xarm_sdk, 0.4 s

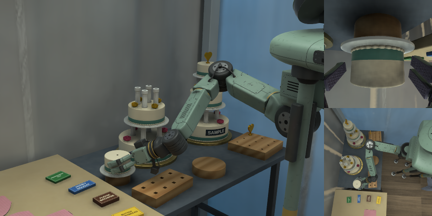R 633 453 78, 73 50 -47, -57 82 0, 118. Base. Camera -648 1083 727, 81 -51 -30, -53 -85 2
arm.set_servo_cartesian([632.8, 452.8, 77.7, -179.9, 62.1, -145.0])
arm.set_gripper_position(834)
base.move(0.0, 0.0, 0.0)

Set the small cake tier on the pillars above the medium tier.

arm.set_servo_cartesian([632.7, 452.6, 77.7, -179.9, 62.1, -145.0])
arm.set_gripper_position(551)
